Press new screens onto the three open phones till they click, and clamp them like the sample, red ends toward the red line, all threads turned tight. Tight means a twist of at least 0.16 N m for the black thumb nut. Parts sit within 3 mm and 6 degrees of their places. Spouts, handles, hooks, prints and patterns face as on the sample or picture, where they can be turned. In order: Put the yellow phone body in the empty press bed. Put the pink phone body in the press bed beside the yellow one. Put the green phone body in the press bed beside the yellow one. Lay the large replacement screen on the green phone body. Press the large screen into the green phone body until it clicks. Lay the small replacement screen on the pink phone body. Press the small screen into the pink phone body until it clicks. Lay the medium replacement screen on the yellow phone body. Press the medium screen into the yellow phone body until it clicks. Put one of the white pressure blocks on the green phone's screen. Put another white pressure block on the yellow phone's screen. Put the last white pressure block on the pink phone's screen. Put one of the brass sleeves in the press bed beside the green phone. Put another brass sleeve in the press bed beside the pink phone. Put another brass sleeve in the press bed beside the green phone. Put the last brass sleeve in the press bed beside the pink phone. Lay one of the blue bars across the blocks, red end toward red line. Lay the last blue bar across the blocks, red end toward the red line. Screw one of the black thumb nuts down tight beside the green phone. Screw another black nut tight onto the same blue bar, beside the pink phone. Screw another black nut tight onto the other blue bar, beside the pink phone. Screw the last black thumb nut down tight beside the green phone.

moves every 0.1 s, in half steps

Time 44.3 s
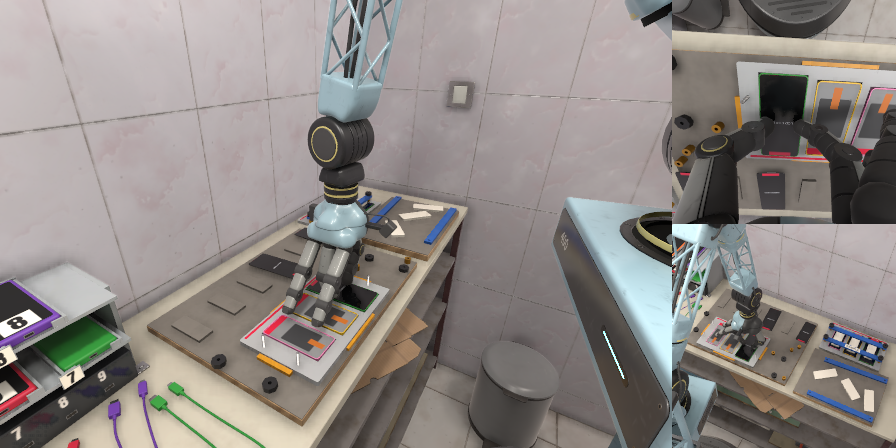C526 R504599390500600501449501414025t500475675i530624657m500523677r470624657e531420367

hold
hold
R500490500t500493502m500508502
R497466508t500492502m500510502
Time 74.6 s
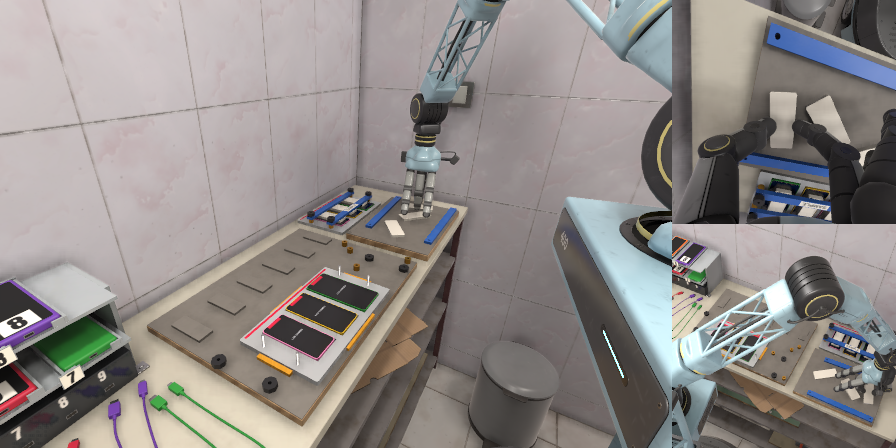C526 R566601502500600500472500404020t500478676i530624657m500521678r470625657e583446427

R501504498500500500500t500505500m500499500
Rt500506500
Rt500506499m500500499
Rt500506499
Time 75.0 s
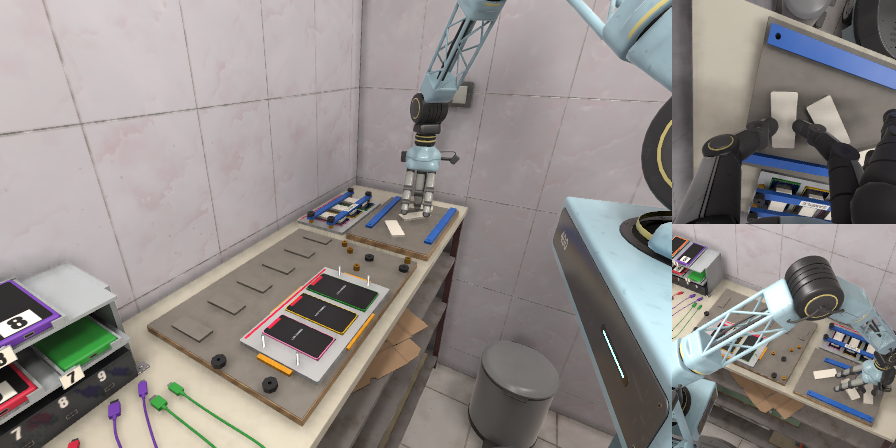C526 R566600502500600500472500404018t500480677i530624657m500522679r470625657e583446426

Rt500507499
Rm500499500
Rm500499500
Rt500506500
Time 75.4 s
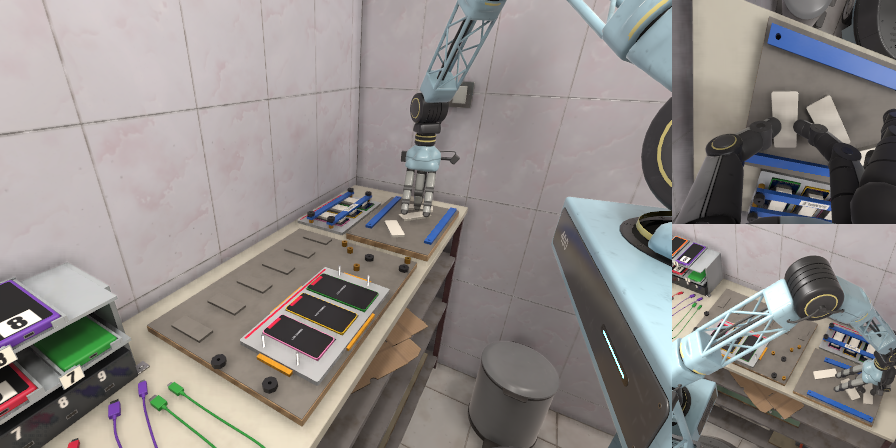C526 R566600502500600500472500404015t500485676i530624657m500523678r470625657e583446426

Rt500502500
Rt500503498i500499501m500494498r500499501
Rt500505497i500495505m500489496r500494505
Rt500507496i500493506m500486495r500493506
